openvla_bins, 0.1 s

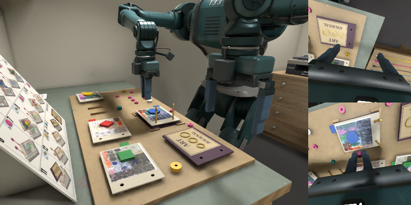R -28 -26 661, 0 95 33, 45 29 -84, 17. L 156 26 386, 0 95 32, 45 29 -85, 110. Base. Camera 1097, -1 -95 -32

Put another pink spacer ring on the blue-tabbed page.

136 128 115 128 128 128 26 128 128 128 128 128 128 255 128 128 128
